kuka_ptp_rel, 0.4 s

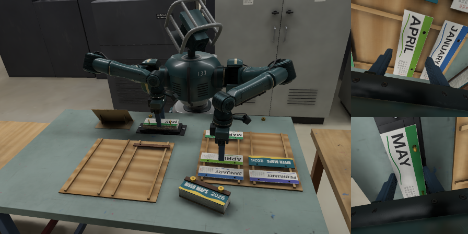R joints 127 39 -107 132 -64 77 -5, 297 -113 49, 0 1 -100, 100 1 0, 55. L joints 119 35 -115 90 -66 83 -41, 498 177 53, 0 -1 -100, 100 0 0, 70. Torso joints 250. Base. Camera 1318 209 696, -84 -21 -51, -20 98 -7

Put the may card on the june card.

R: GRIP(70.1)
L: PTP_REL {A1 -2.07, A2 0.41, A3 -0.69, A4 1.43, A5 -1.86, A6 -2.41, A7 0.42}
